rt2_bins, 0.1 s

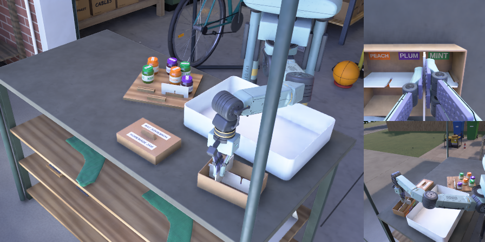R 865 -87 80, 0 0 -100, -26 -96 0, 2. Base. Camera 1828 72 957, -78 -24 -58, -31 95 3

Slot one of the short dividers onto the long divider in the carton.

0 128 128 123 128 128 128 255 128 128 128
